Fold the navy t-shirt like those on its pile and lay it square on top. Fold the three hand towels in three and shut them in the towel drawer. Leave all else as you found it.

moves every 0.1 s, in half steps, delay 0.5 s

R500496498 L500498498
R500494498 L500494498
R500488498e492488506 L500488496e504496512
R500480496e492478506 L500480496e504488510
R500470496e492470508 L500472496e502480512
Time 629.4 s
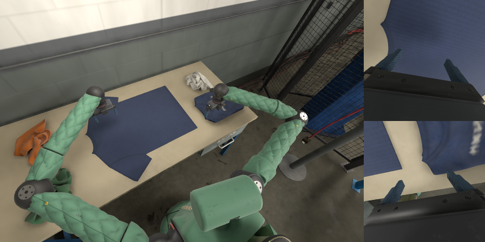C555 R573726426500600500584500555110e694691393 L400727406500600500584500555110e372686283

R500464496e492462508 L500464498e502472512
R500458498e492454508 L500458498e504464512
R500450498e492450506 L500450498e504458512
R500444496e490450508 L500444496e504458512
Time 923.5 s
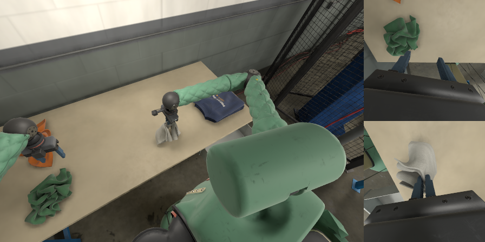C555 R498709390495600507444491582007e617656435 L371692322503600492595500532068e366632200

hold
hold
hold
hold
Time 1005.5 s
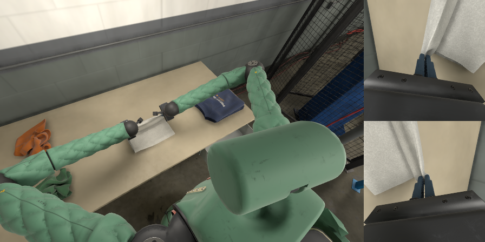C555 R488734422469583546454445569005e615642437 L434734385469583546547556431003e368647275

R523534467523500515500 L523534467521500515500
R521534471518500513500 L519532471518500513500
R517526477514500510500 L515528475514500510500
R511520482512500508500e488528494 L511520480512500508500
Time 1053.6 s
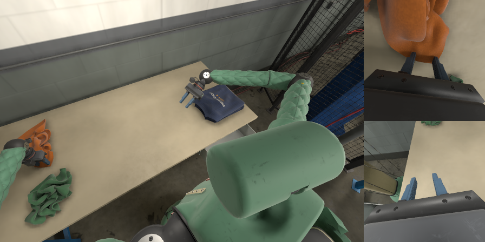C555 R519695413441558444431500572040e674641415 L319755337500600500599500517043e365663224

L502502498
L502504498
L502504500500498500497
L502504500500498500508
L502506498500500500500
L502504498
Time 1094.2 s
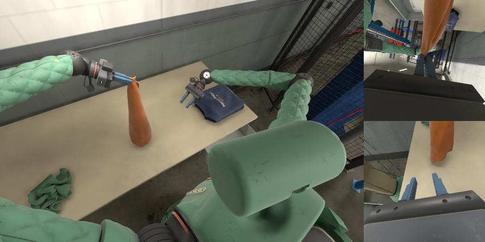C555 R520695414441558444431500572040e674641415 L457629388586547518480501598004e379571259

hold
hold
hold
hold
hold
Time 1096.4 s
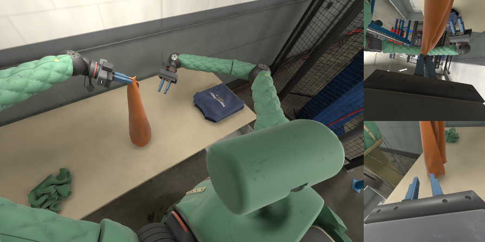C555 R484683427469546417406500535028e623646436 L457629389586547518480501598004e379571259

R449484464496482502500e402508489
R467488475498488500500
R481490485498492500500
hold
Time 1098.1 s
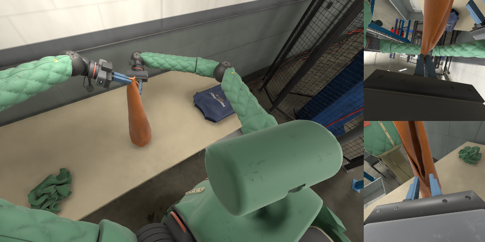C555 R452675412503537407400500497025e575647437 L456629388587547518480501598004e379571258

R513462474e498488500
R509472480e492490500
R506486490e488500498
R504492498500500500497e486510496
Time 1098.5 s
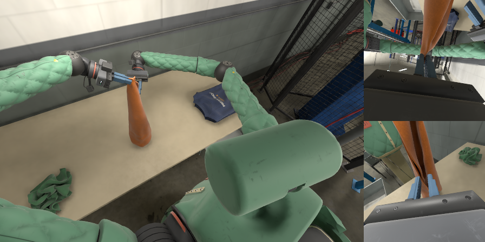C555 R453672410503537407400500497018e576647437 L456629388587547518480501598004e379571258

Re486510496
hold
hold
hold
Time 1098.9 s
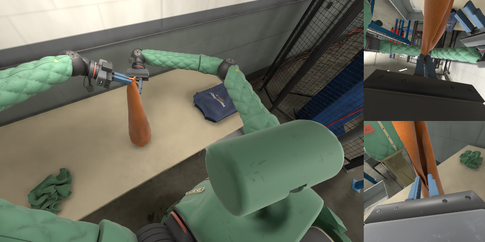C555 R455666406503537407400500497018e579643438 L456629388587547518480501598004e379571258

hold
R502498498
hold
hold
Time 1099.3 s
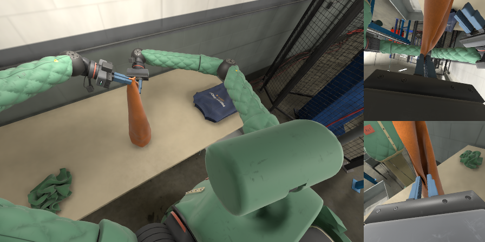C555 R455666406503537407400501497015e579644438 L456629388587547518480501598004e379571259

hold
R502498498
R502500496
R502506494
R504510494
R504512492
R502514490500500502497
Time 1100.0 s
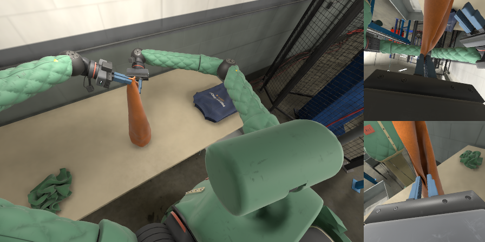C555 R455666406503537407400500497015e579643438 L456629388587547518480501598004e379571259

R502518486e486514496
R501520484e486512496
R503516482
R503514480
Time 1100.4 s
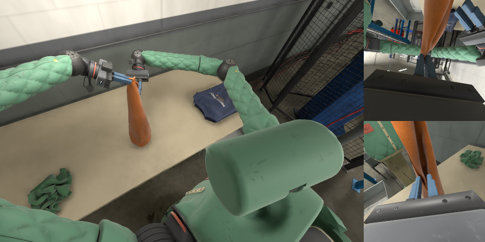C555 R455667405503537407400500497015e579645438 L456629388587547518480501598004e379571259

R503514476
R501512474e484530495
R503512478e486540492
R503514482e486540492
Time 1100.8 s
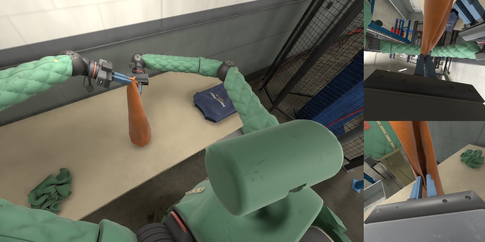C555 R455672402503537407400500497012e580646438 L456629388587547518480501598004e379571259

R506516488e486528494
R506520492e486524494
R504520494
R504520494
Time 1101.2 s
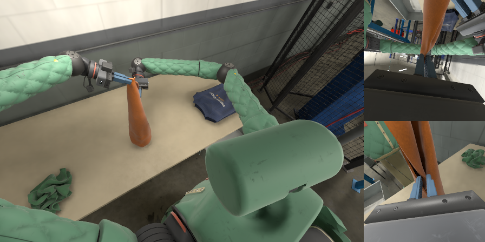C555 R455675398503537407400500497012e580649437 L456629388587547518480501598004e379571259

R504518496
R502512498
R502508498
hold
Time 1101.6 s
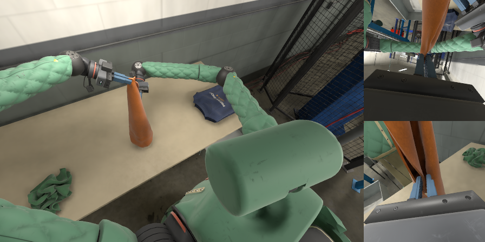C555 R455679395503537407400500497012e580655436 L456629388587547518480501598004e379571259

R504500500
hold
hold
hold
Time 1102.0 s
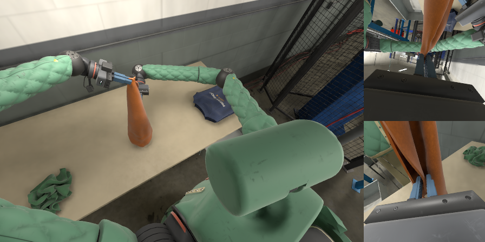C555 R455683394503537407400500497012e580657436 L456629388587547518480501598004e379571259

hold
hold
R500496498
hold
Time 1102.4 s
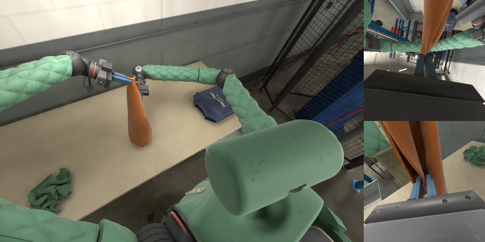C555 R455684395503537407400500497012e581658436 L456629388587547518480501598004e379571259

hold
hold
hold
hold
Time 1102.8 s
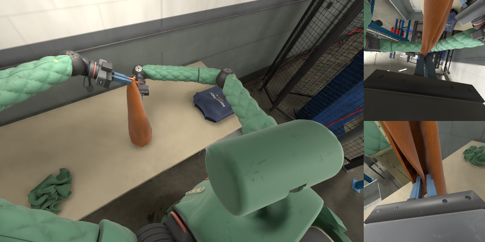C555 R455684395503537407400500497012e581658436 L456629388587547518480501598004e379571259

hold
hold
hold
hold
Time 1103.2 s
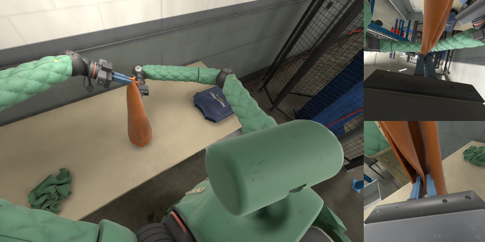C555 R455684394503537407400500497012e580658436 L456629388587547518480501598004e379571259

hold
hold
hold
hold
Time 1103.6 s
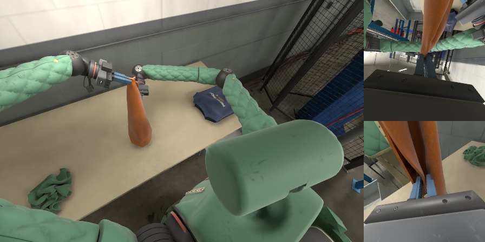C555 R455684394503537407400500497012e580658436 L456629388587547518480501598004e379571259

hold
hold
hold
R502500500
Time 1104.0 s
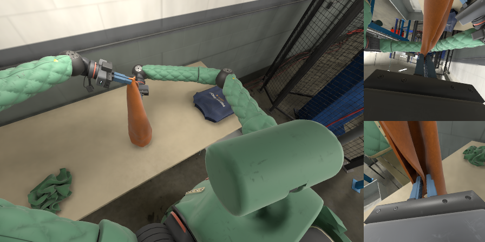C555 R455684394503537407400500497012e580658436 L456629388587547518480501598004e379571259

R504504498
R504512498
R504516496e484510497
R504520496e482510497
R504520496502500498500
R502520496
R502518496500500500500
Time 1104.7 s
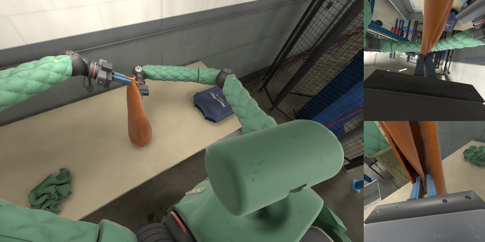C555 R455685394503537407400500497012e580658436 L456629388587547518480501598004e379571259

R504514498
R504506498
hold
R502498498
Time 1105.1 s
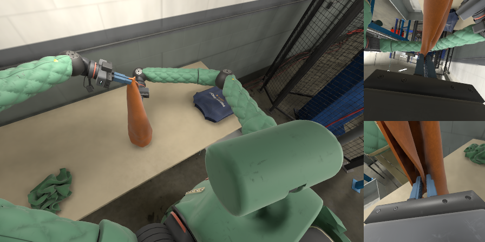C555 R455689394503538407400500496012e580659436 L456629388587547518480501598004e379571259

hold
hold
R502498500500500500494
R504498500500500500494
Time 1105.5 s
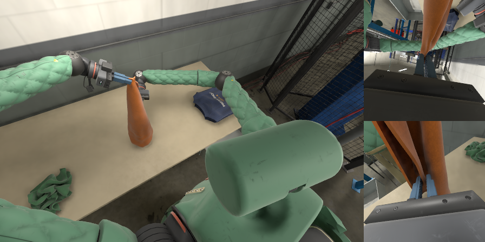C555 R455693394503538407400501496012e580662435 L456629388587547518480501598004e379571259

R504498498500500500494
hold
hold
R502496500
hold
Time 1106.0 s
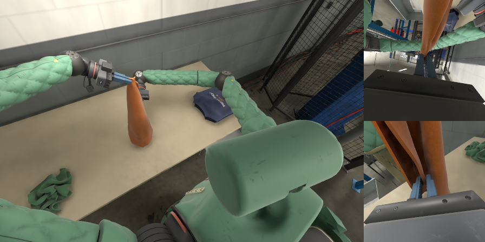C555 R455693393503538407400501496012e580662435 L456629388587547518480501598004e379571259

hold
hold
hold
hold
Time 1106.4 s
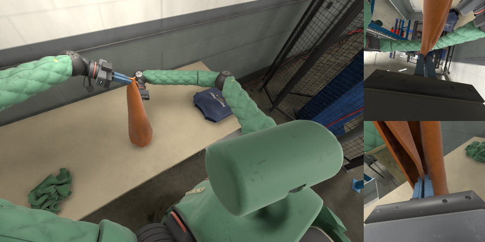C555 R456693393504538407400501496004e580662435 L456629388587547518480501598004e379571259

hold
hold
hold
hold
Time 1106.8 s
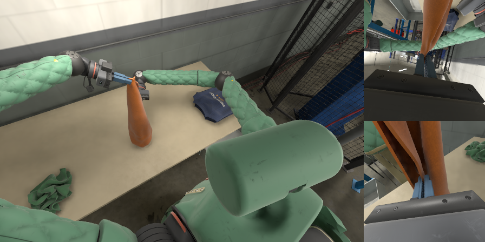C555 R455693394504538407400501496004e580662435 L456629388587547518480501598004e379571259

hold
hold
hold
hold
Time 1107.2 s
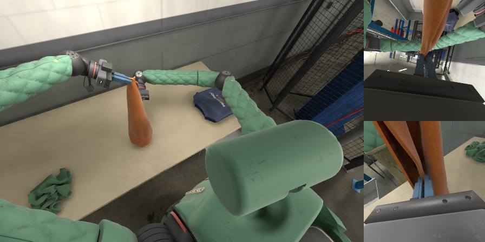C555 R455693394504538407400501496004e580662435 L456629388587547518480501598004e379571259

hold
hold
hold
hold
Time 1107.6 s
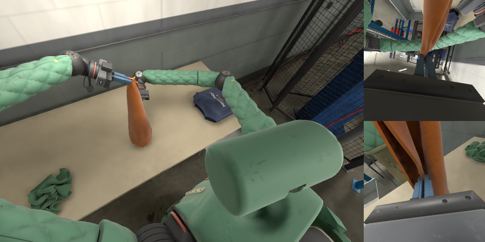C555 R455693394504538407400501496004e580662435 L456629388587547518480501598004e379571259

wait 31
R502496500
R500496502502500500500 L502496498500502502500
R498496506504502500500 L502496498500504504500
R496494510 L500494498500506506500
R495492516504502500500e482492499 L500494498500508508500
R493490518506504500500e482486501 L498494498500510512500
R493488522508506502500 L498496498500512514500
R493488526510506500500 L496494498500514514500
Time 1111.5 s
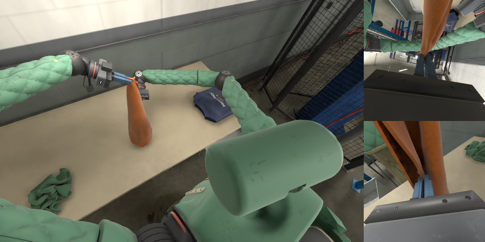C555 R455693394503538408400501497004e580661435 L456629388586548517480501598004e379571259

R491482532510506500500 L494490498501516518500e509496536
R489482534510506500500 L492490498501516520500e505506536
R491482534512506500500 L492494498501516520500
R493480534512508500500 L490494498501518520500
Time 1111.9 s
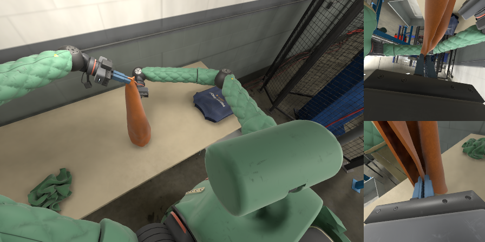C555 R453691398501542409400501499004e579659436 L455628388584553513486499599004e381568260

R495478532512508502500 L490490498501518520500
R499478532512508500500e486474502 L492492500501518520500
R501476530512506500500 L490492500501516520500
R501476528512508500500 L488492500501518522500
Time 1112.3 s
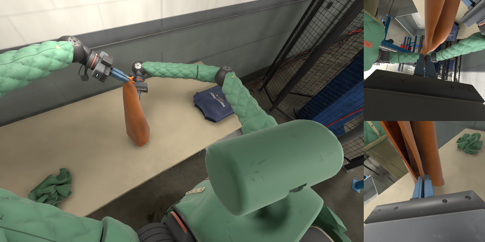C555 R451689405497548412400501504004e579655436 L453627388577564504496498600004e383565263

R503476524512508500500 L488492500503518522500
R505474524514510500500 L488494500505520522500
R509474520514512498500 L488494500511522522500e519486529
R513472522514514496500 L486492500517524521500e517486519
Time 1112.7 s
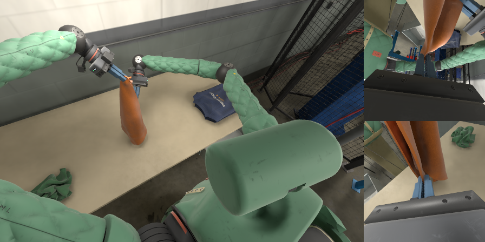C555 R450685412493556417400501509004e579649437 L450627388567574495509498600004e387561267

R517472523514516496500 L484490501521524521500e512490514
R519470521516516495500 L482492501521524523500
R521468523516516495500 L480492503521526523500
R523466525514516494500 L482492503521526523500
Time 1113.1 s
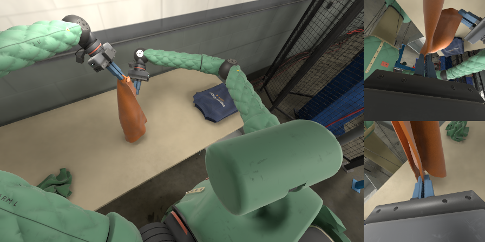C555 R450680418488563423401500516004e582643438 L447626389554584490523497597004e392556271

R523466525514516494500e514468502 L480494505521526521500
R523464525514516496500e516464499 L478494505521526521500
R523462523516514495500 L478494505521526523500e508496504
R525466523516516493500 L480494505521524523500e506496502
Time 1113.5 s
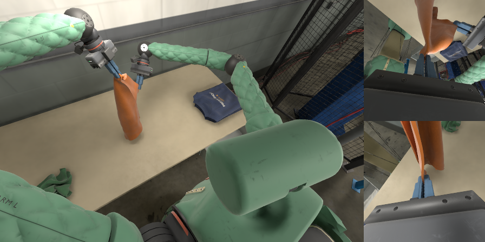C555 R454674423482572433404501527004e588636439 L443625390538592494541489591004e395551270

R521458519514516496500 L482488507521524521500e502492504
R519466519514516496500 L480498507521526521500
R513462520516514495500 L480496511519526519500
R511462518516514495500 L480496513517526517500
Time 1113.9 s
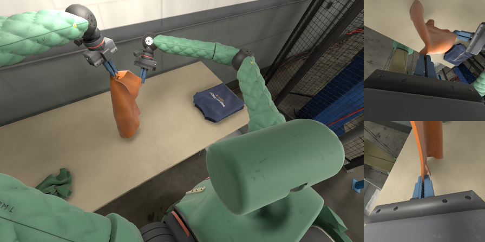C555 R458668428478578441407502537004e595628439 L440624391524597502557484581004e395548268

R509462516516516497500 L480496513510526514500
R509462516516516497500 L480496511506528510500
R509460516516516497500 L480498513506528510500e491520524
R509458516516516497500 L480498515506528510500
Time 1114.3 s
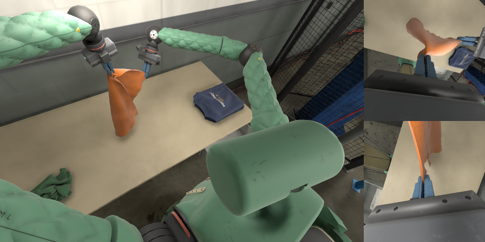C555 R463660434474585454413500549004e602620439 L435623393508599515575484564004e397546264

R508458514516516497500 L481496517504528508500
R506458514516516499500 L481496517504526508500
R504458514516516499500e494468494 L479496519504528510500
R504456514518516497500 L479498521506528510500
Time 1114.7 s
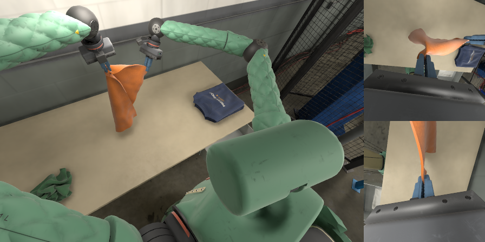C555 R464654438472590466418497557004e605613438 L431623397503598520586487550004e395548264

R504454514518516497500 L479498521506528508500
R504454512516516497500 L477496521504528508500e493524532
R502456512516516499500 L477496523504526508500
R502458512516516499500 L481496523504526508500
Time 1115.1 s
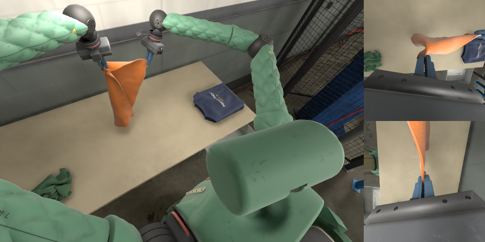C555 R466645442470594481426490567004e608606436 L426623401501597524595492529004e393551266

R502460510514514498500 L481498521504524508500
R500462508512512498500 L483498519504520508500e485538533
R498466506512512500500 L485498519504518506500e483544535
R500472504510510500500 L486496514504516504500e485542531
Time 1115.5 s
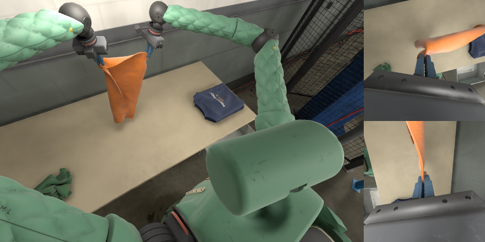C555 R467637445470595495433483573004e609598434 L422623406501597526599496511004e391555268

R500476502508508500500 L490496510504514504500e489532526
R500480500506506500500 L494496506502510504500
R502484498504504500500 L496496504502506502500
R502490498 L498496502502504502500
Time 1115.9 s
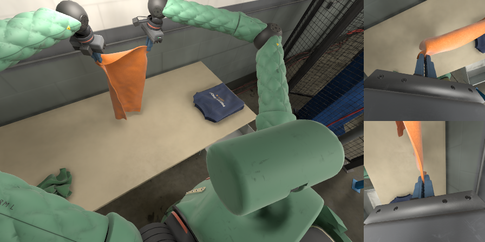C555 R467629448471596508441476577004e608592433 L418623411500596529600502494004e389559271

R500494498502500500500
R500496498 L502496498500502500500
hold
L500498496
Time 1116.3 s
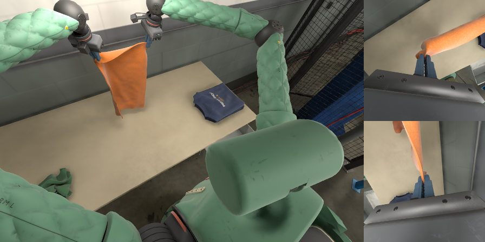C555 R467624450472595515446472579004e608588432 L416623414500595530599505484004e387564273

hold
hold
R500496496
R500496494
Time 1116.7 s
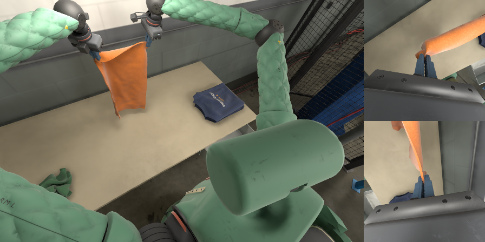C555 R467623450473595516446471579004e608588432 L415623415501595531598505482004e386564274

hold
R500496496
hold
hold
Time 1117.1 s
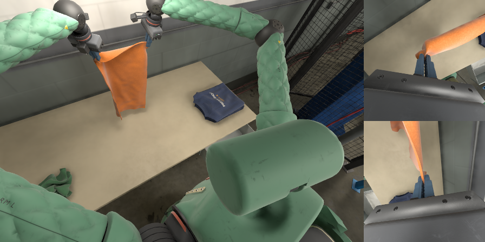C555 R467623450473595516446471579004e608588432 L415623415501595531598505483004e386564274

hold
hold
hold
hold
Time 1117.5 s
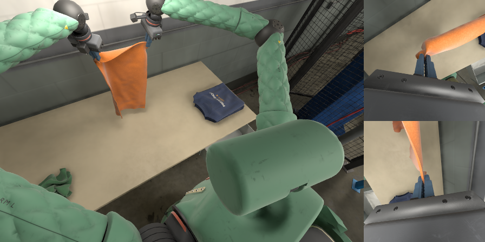C555 R467623450473595516446471579004e608588432 L415623415501595531598505483004e386564274

hold
hold
hold
hold
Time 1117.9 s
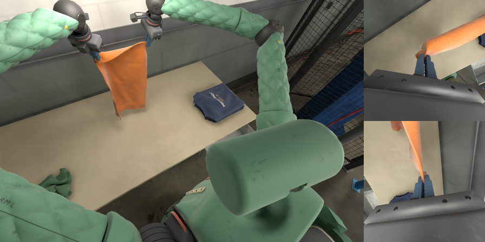C555 R467623450473595516446471579004e608588432 L415623415501595531598505483004e386564274

hold
hold
hold
R500496498 L500500498
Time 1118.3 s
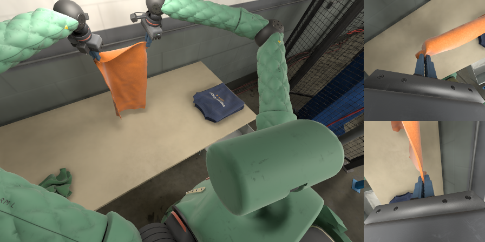C555 R467623450473595516446471579004e608588432 L415623415501595531598505483004e386564274

R498496502500502498500 L498506500
R496494504500502496500e470498501 L494514502
R494494506500502496500e468494499 L490518504e493530528
R494494508500502494500 L490522504e491534528
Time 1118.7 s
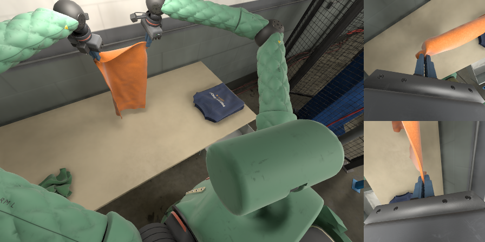C555 R467623450473595516446471579004e608588432 L415623415501595531598505483004e386564274

R496494510500502494500 L490520504e493532526
R498494506 L494516502500500502500e495526524
R500494502500500498500 L496508500
L500500498
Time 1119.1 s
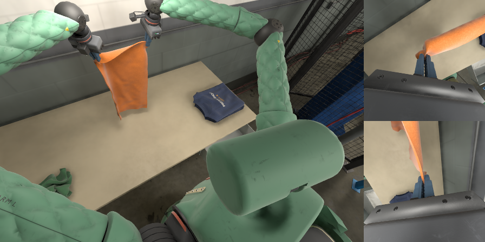C555 R466623451474595516447472580004e606587431 L414626416501595531598505483004e386565274

R502496498
hold
hold
L500498498
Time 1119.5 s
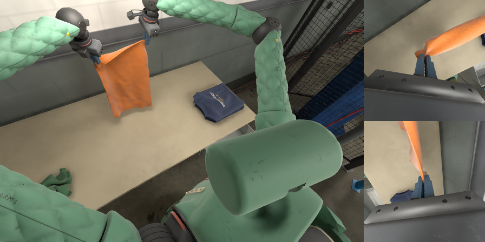C555 R465623453478596516446474580004e604585431 L412630417500595531598505483004e384570276

hold
hold
R500496496
hold
